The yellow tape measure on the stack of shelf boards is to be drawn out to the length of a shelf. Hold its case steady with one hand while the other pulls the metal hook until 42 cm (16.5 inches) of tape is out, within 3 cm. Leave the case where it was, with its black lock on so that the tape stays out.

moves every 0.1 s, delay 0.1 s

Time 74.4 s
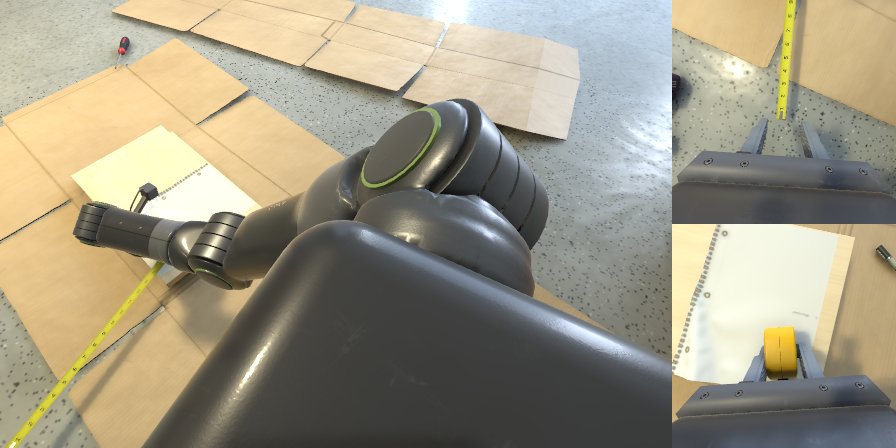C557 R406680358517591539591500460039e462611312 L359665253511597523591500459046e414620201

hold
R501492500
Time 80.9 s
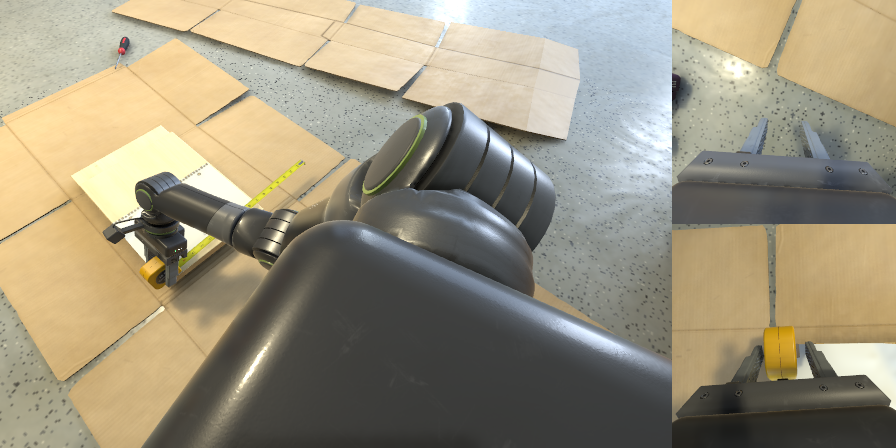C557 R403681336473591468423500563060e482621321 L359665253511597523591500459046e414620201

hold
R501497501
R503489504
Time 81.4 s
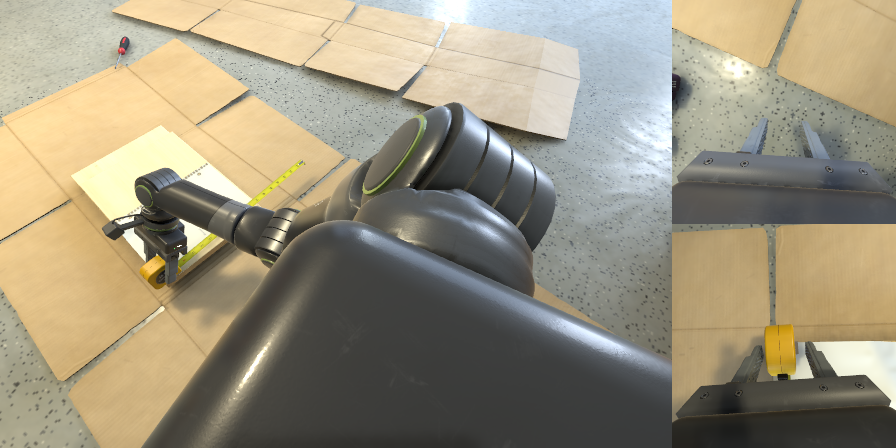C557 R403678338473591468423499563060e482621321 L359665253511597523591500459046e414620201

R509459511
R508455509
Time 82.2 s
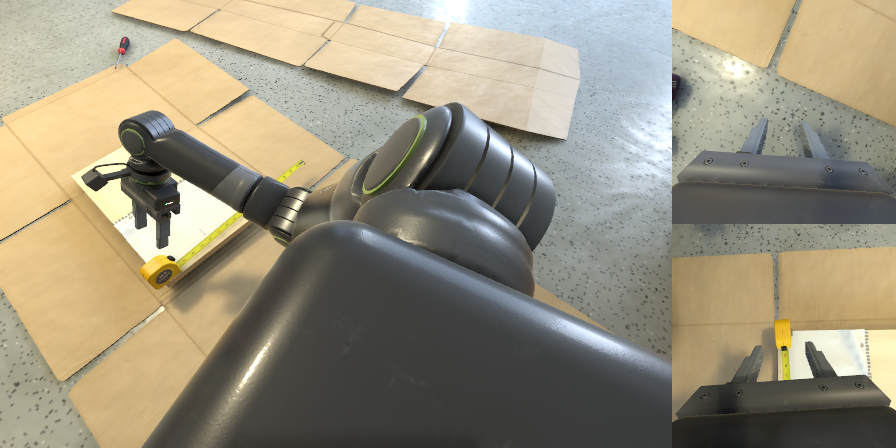C557 R408651343473591468423499563060e487618330 L359665253511597523591500459046e414620201

hold
hold
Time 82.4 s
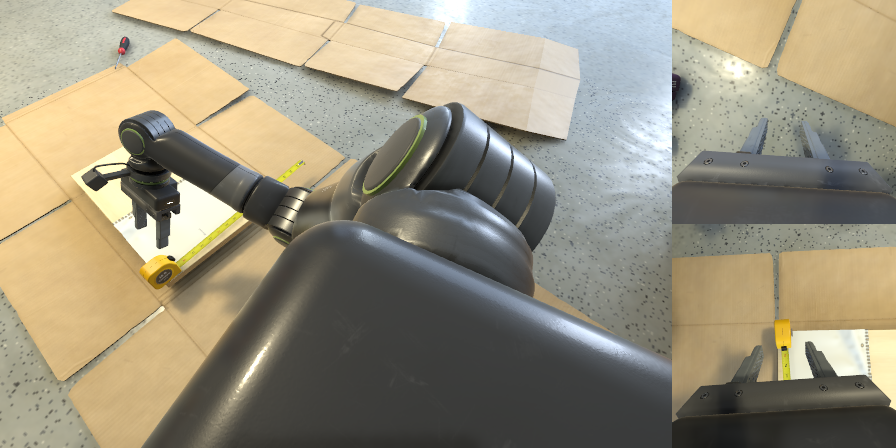C557 R408651343473591468423500563060e487618330 L359665253511597523591500459046e414620201

hold
hold
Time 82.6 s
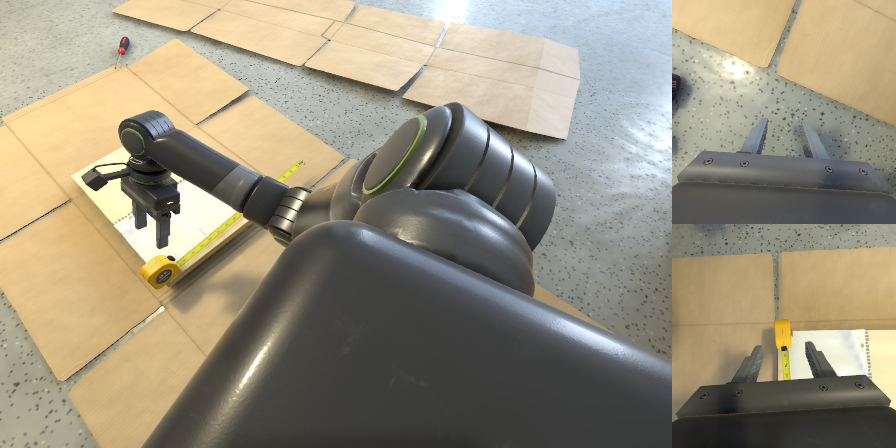C557 R408651343473591467423500563060e487618330 L359665253511597523591500459046e414620201

hold
hold
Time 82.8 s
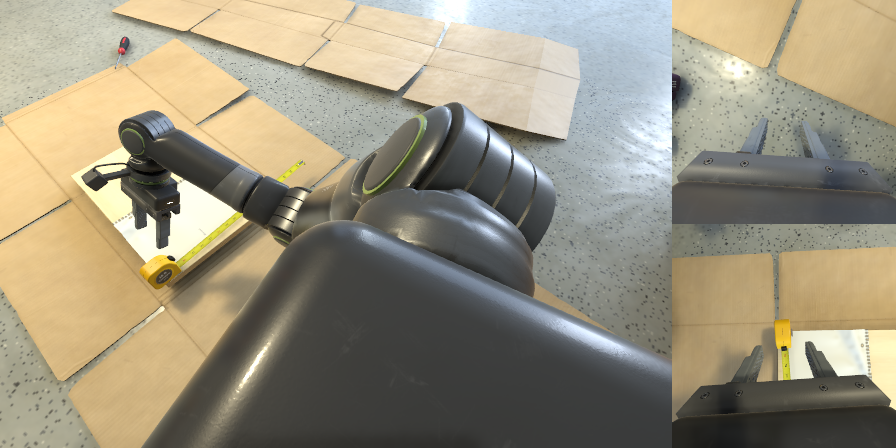C557 R408651343473591467423500563060e487618330 L359665253511597523591500459046e414620201

done
